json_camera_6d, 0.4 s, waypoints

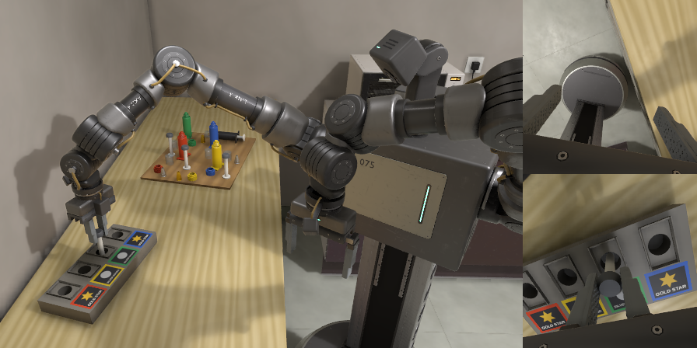R -414 154 1039, -2 88 48, 40 -43 81, 25. L 110 162 791, -1 87 49, -81 -29 50, 110. Base. Camera 742, 1 -87 -49
{"right": {"position": [-0.414, 0.154, 1.039], "rotation": [-0.916, -0.205, 0.344, 0.400, -0.433, 0.808], "gripper": 0.025}, "left": {"position": [0.110, 0.162, 0.791], "rotation": [-0.580, 0.396, -0.712, -0.814, -0.294, 0.500], "gripper": 0.110}, "base": [0.000, 0.000, 0.000]}

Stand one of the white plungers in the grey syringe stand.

{"right": {"position": [-0.414, 0.155, 1.040], "rotation": [-0.916, -0.203, 0.346, 0.401, -0.438, 0.805], "gripper": 0.044}, "left": {"position": [0.111, 0.161, 0.791], "rotation": [-0.580, 0.395, -0.712, -0.815, -0.294, 0.500], "gripper": 0.110}, "base": [0.000, 0.000, 0.000]}
